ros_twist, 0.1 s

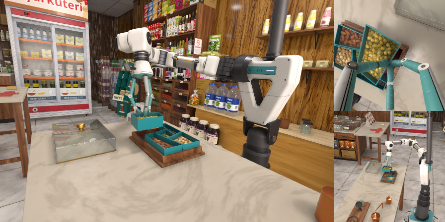R 526 -191 108, 2 22 -98, -10 -97 -22, 0, tips 0 -7 199, 4 5 199, -4 5 199. Base. Camera 801 405 277, -52 -82 -23, -85 53 6

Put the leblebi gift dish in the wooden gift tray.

twist: {linear: {x: -0.009, y: -0.022, z: -0.013}, angular: {x: -0.07, y: -0.03, z: 0.11}}
gripper: {position: 0.015}
thumb: {thumb_x: 0.000, thumb_y: 0.000, thumb_z: 0.000}
index: {index_x: 0.000, index_y: 0.000, index_z: 0.000}
middle: {middle_x: 0.000, middle_y: 0.000, middle_z: 0.000}
cmd_vel: {linear: {x: 0.000, y: 0.000}, angular: {z: 0.00}}
